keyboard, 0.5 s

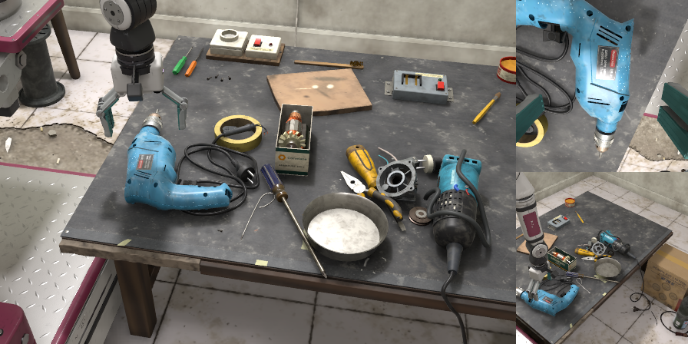R -202 675 906, 0 100 0, -100 0 -8, 120. Camera 800, 0 65 76, 100 -1 0

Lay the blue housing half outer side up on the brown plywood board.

> a2 f29 s5
